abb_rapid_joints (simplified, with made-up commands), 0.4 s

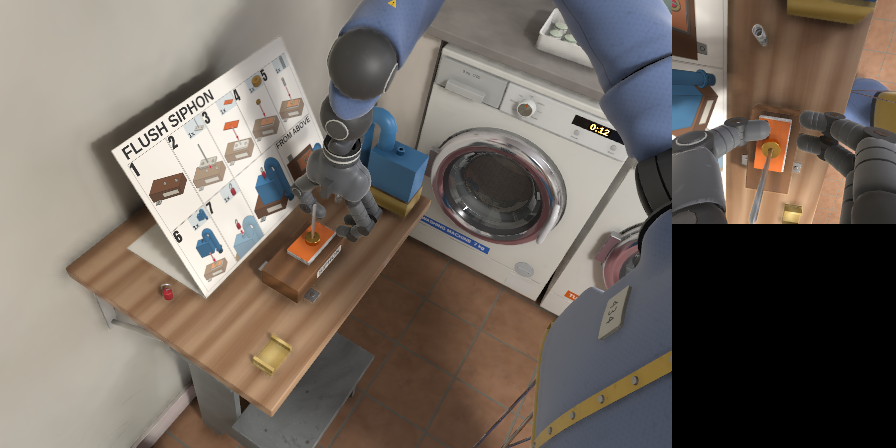R joints 125 43 -127 135 -70 8 5, 560 -255 72, 3 -9 -100, -98 17 -4, 32, tips 0 -28 159, 15 27 161, -15 26 160. Torso joints 647. Camera 407 398 828, 14 -64 -75, -95 -31 8
MoveAbsJ [125.4,42.9,-127.1,134.8,-69.6,7.8,5.1], v10, fine, tool0;
g_MoveTo 31.5;
Set_thumb [0.0,-27.6,159.0];
Set_index [15.2,26.7,160.6];
Set_middle [-15.2,26.2,160.4];
Set_torso [646.6];

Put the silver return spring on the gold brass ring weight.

MoveAbsJ [127.7,42.2,-132.8,135.6,-77.2,1.5,3.7], v300, fine, tool0;
g_MoveTo 25.7;
Set_thumb [0.0,-23.9,159.0];
Set_index [15.2,22.2,160.6];
Set_middle [-15.2,22.7,160.4];
Set_torso [647.4];
